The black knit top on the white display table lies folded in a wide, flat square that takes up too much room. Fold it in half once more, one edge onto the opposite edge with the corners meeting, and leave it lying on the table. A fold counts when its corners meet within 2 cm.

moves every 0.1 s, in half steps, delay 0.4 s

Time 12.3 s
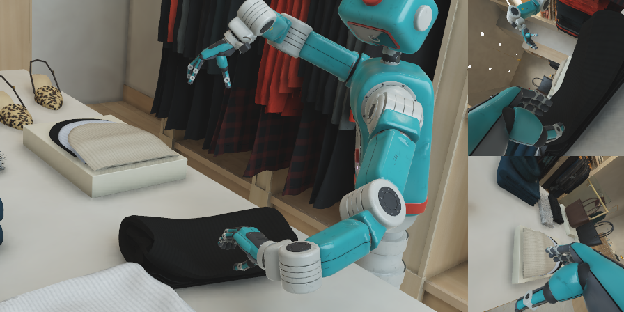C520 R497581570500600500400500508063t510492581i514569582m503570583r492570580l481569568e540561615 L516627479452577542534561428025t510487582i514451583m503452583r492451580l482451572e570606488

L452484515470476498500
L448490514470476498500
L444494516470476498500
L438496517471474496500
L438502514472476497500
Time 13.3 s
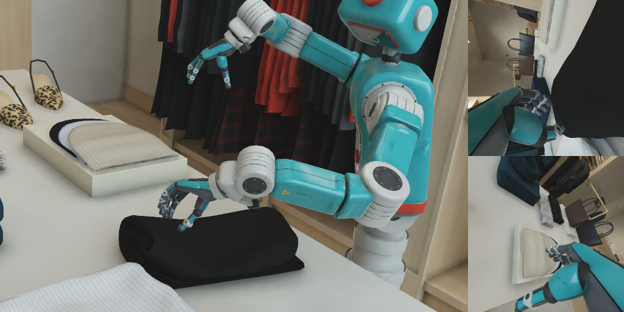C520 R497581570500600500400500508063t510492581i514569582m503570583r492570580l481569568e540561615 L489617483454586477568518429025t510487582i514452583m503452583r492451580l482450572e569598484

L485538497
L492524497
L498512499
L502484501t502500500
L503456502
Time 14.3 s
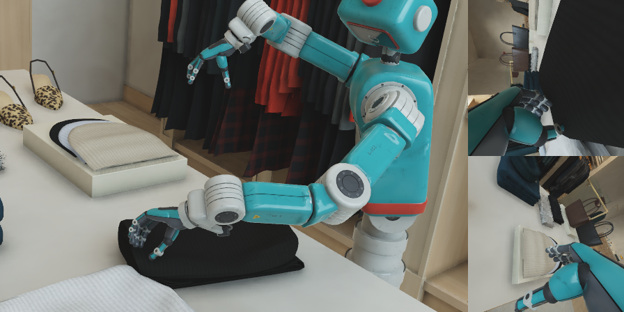C520 R497581570500600500400500508063t510492581i514569582m503570583r492570580l481569568e540561615 L480627480454586476569517430024t511486582i514452583m503452583r492451580l482450572e557603493

L596502545510520473500
L595502549510522473500e552482483
L600502550509522470500e544516497
L602502547509522470500e542530503
L603500545509522470500e537530507
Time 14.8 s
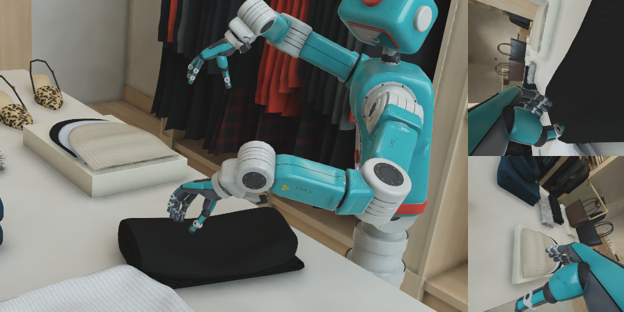C520 R497581570500600500400500508063t510492581i514569582m503570583r492570580l481569568e540561615 L497619487465592484563510423024t510486582i514452583m503452583r492451580l482450572e570596484

L603502545509522470500e536528509
L599504544509520470500
L579524535507514480500
L552548523504506491500
L534562515
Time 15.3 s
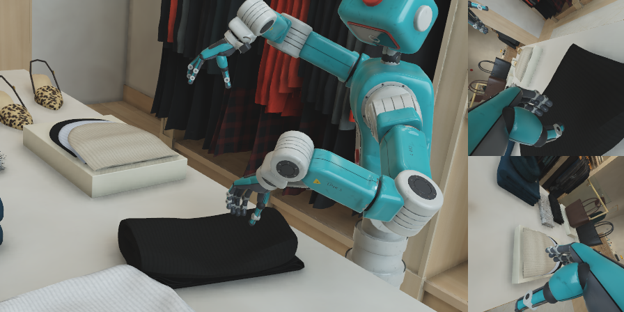C520 R497581570500600500400500508063t510492581i514569582m503570583r492570580l481569568e540561615 L522619499488599496549502413024t510486582i514452583m503452583r492451580l482450572e582599483

L525562513
L522552511
L519540508
L514528508
L509518504
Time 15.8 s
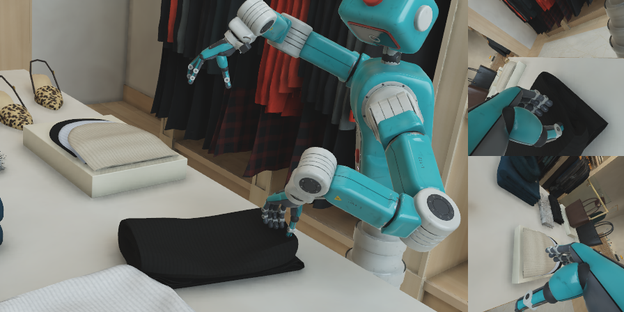C520 R497581570500600500400500508063t510492581i514569582m503570583r492570580l481569568e540561614 L538628506500600500542500409024t510486582i514452583m503452583r492451580l482450572e593608487

L506510502
L503506502t501500500m500499500
hold
hold
hold
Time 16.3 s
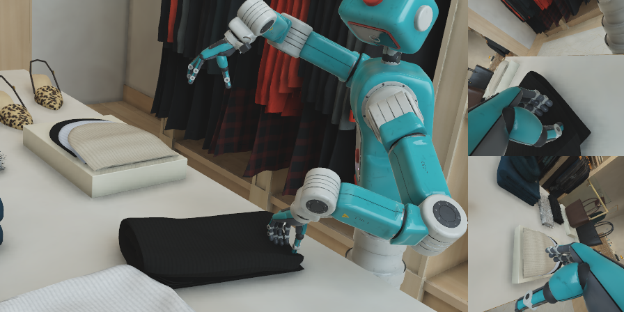C520 R497581570500600500400500508063t510492581i514569582m503570583r492570580l481569568e540561614 L541636507500600500542500409024t509486582i514452583m502453583r492451580l482450572e598612491

hold
L502500501r499501500
L500482500
L498458499m501498501
L494436495
L485424489m500500501r501500500
L487424471m500501500
L491432454
L497452453
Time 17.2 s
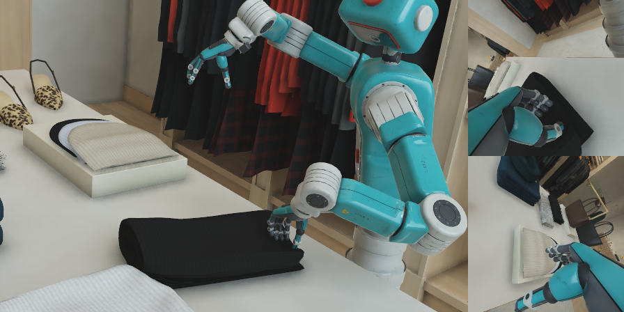C520 R497581570500600500400500508063t510492581i514569582m503570583r492570580l481569568e540561614 L541632507500600500542500409024t510486582i514452583m503452583r491452580l482450572e597611490

L500472466
L503488482
hold
hold
L502502501
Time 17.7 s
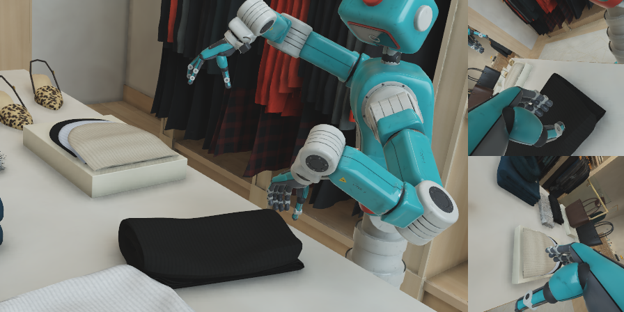C520 R497581570500600500400500508063t510492581i514569582m503570583r492570580l481569568e540561614 L538614499500600500542500409024t510486582i514452583m503452583r492452580l482450572e590603484

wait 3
L491526526
L483552547
L495566548
L511566535
L521564525
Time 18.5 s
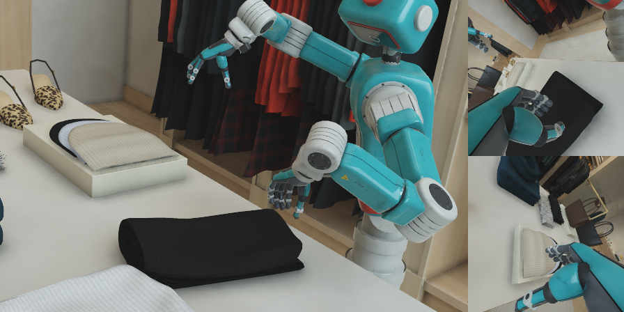C520 R497581570500600500400500508063t510492581i514569582m503570583r492570580l481569568e540561615 L538613496500600500542500409024t510486582i514452583m503452583r492452580l482450572e589602484

L521558522
L519550518
L515538516e514504505
L510526510e507500500
L507516507
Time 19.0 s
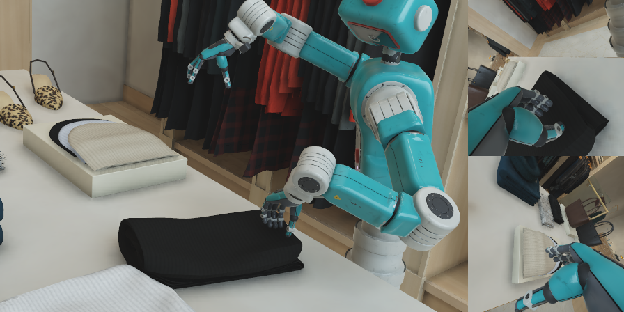C520 R497581570500600500400500508063t510492581i514569582m503570583r492570580l481569568e540561615 L537628506500600500542500409024t510486582i514452583m503452583r492452580l482450572e593608487

Lt499500500
Lm499499500
hold
Li500499500
hold
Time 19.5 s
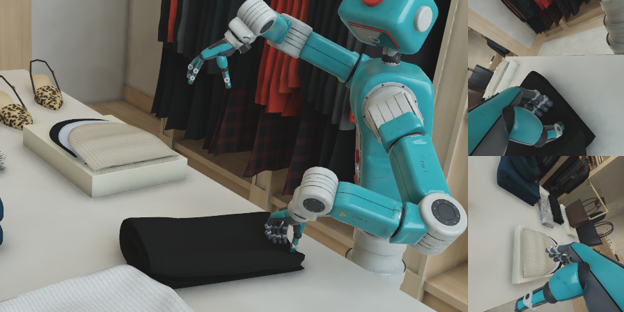C520 R497581570500600500400500508063t510492581i514569582m503570583r492570580l481569568e540562614 L540636509500600500542500409024t510486582i514453583m503453583r492452580l482450572e597611490

Li501498500m501498501
L502492501r499499500
L503470500497502500500t501500501
L498446499
L489428495t501500500i500499500
L484422481i499500500m500501500r501500500
L488428459i499501500
L495442452
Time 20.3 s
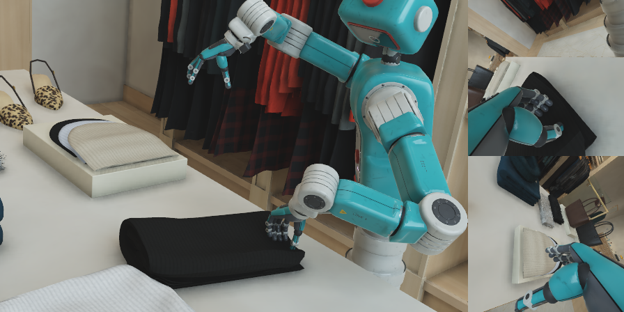C520 R497581570500600500400500508063t510492581i514569582m503570583r492570580l481569568e540562614 L540633509500600500541500409025t509486582i514452583m503452583r491451580l482450572e597610489

L500462458
L502482474500500500500
L501494488
hold
hold
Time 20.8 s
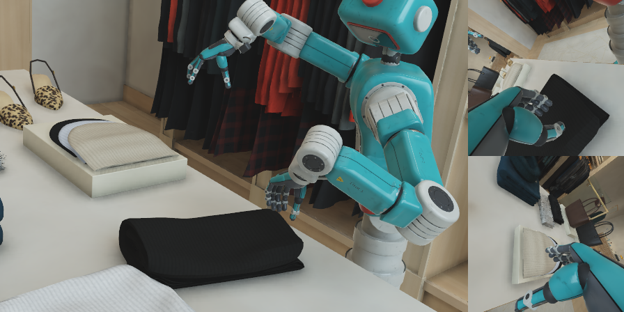C520 R497581570500600500400500508063t510492581i514569582m503570583r492570580l481569568e540562614 L537615501500600499541499409024t510486582i514452583m503452583r492451580l482450572e590603484

L503502502
hold
hold
hold
hold
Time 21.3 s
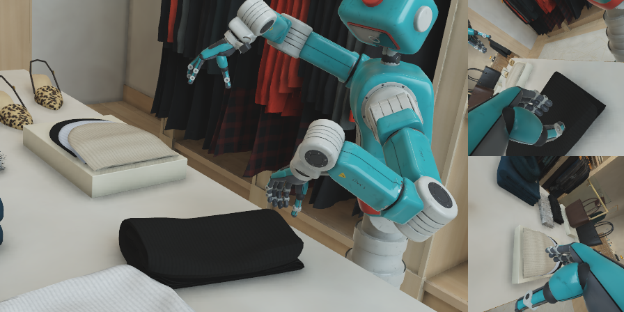C520 R497581570500600500400500508063t510492581i514569582m503570583r492570580l481569568e540562614 L537613498500600499541499409024t510486582i514452583m503452583r492451580l482450572e589602483

hold
hold
hold
hold
hold
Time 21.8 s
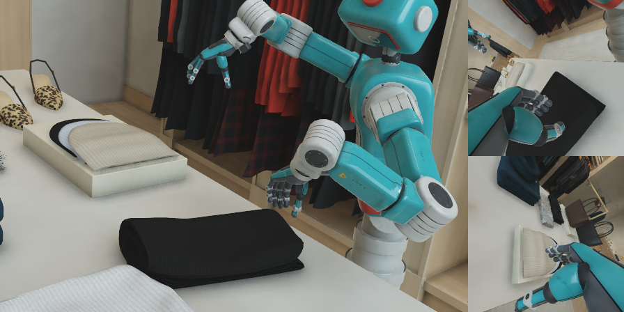C520 R497581570500600500400500508063t510492581i514569582m503570583r492570580l481569568e540562614 L537613498500600499541499409024t510486582i514452583m503452583r492451580l482450572e589602483

done
